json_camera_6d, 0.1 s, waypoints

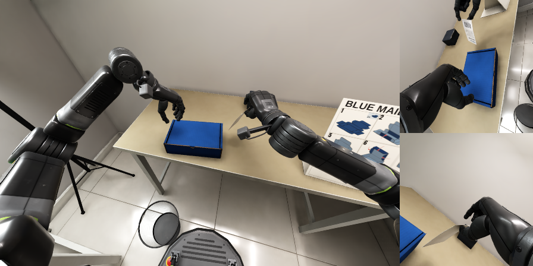R 175 -96 499, -6 -2 100, -8 -100 -3, 11, tips 14 28 125, 15 65 125, 7 44 74, -10 40 66, -22 39 59. L -104 -54 505, -7 71 70, -86 31 -41, 27, tips 15 -26 124, 21 -68 126, 4 -68 125, -12 -68 122, -28 -70 110. Base. Head 6 41. Camera 1312, -1 -68 -74
{"right": {"position": [0.175, -0.096, 0.499], "rotation": [-0.995, 0.082, -0.060, -0.081, -0.996, -0.030], "gripper": 0.011, "thumb": [0.014, 0.028, 0.125], "index": [0.015, 0.065, 0.125], "middle": [0.007, 0.044, 0.074], "ring": [-0.010, 0.040, 0.066], "little": [-0.022, 0.039, 0.059]}, "left": {"position": [-0.104, -0.054, 0.505], "rotation": [0.505, 0.631, -0.589, -0.860, 0.310, -0.406], "gripper": 0.027, "thumb": [0.015, -0.026, 0.124], "index": [0.021, -0.068, 0.126], "middle": [0.004, -0.068, 0.125], "ring": [-0.012, -0.068, 0.122], "little": [-0.028, -0.070, 0.110]}, "base": [0.000, 0.000, 0.000], "head": [0.111, 0.723]}

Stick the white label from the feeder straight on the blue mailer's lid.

{"right": {"position": [0.175, -0.096, 0.498], "rotation": [-0.995, 0.081, -0.060, -0.079, -0.996, -0.033], "gripper": 0.012, "thumb": [0.014, 0.029, 0.124], "index": [0.015, 0.065, 0.125], "middle": [0.007, 0.044, 0.074], "ring": [-0.010, 0.040, 0.066], "little": [-0.022, 0.039, 0.059]}, "left": {"position": [-0.104, -0.055, 0.505], "rotation": [0.505, 0.630, -0.589, -0.860, 0.310, -0.406], "gripper": 0.028, "thumb": [0.016, -0.026, 0.124], "index": [0.021, -0.069, 0.125], "middle": [0.004, -0.068, 0.125], "ring": [-0.012, -0.068, 0.122], "little": [-0.028, -0.070, 0.109]}, "base": [0.000, 0.000, 0.000], "head": [0.105, 0.723]}
